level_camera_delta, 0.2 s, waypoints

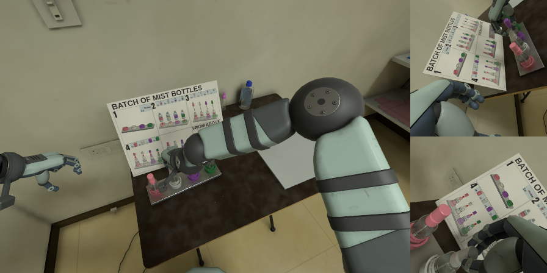R -113 531 333, -6 100 8, -60 -10 79, 13, tips 12 26 104, 20 52 105, 5 51 105, -9 36 47. L -380 450 247, 0 100 -1, -50 -1 -87, 49, tips 12 -8 104, 20 -70 105, 5 -70 105, -8 -34 55. Base. Head 0 48. Camera 661, 0 74 67, 100 0 0

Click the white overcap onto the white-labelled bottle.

R500503500500500500487t500510497i499494498m500496498r500500500 L500500500500500500501t500500500i500500500m500500500r500500499 B500500500
